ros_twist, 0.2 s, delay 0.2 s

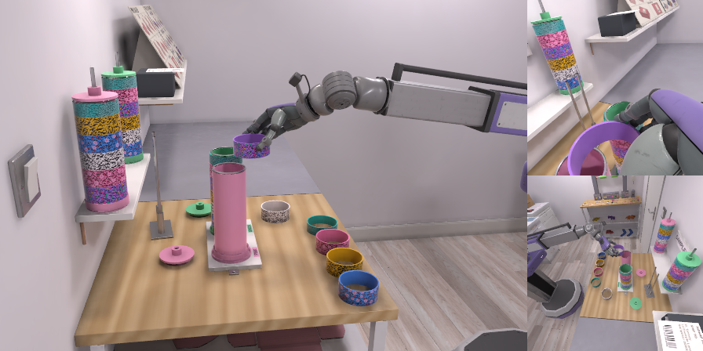R 933 16 304, 71 15 -68, 21 -98 0, 81, tips 15 0 122, 21 98 121, 4 95 123, -13 92 120, -27 91 103. Base. Camera 1061 1104 611, -13 -93 -34, -99 14 0

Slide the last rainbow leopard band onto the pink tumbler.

twist: {linear: {x: 0.055, y: 0.014, z: -0.018}, angular: {x: 0.00, y: 0.00, z: 0.00}}
gripper: {position: 0.066}
thumb: {thumb_x: 0.000, thumb_y: 0.000, thumb_z: 0.000}
index: {index_x: 0.000, index_y: 0.000, index_z: 0.000}
middle: {middle_x: 0.000, middle_y: 0.000, middle_z: 0.000}
ring: {ring_x: 0.000, ring_y: 0.000, ring_z: 0.000}
little: {little_x: 0.000, little_y: 0.000, little_z: 0.000}
cmd_vel: {linear: {x: 0.000, y: 0.000}, angular: {z: 0.00}}
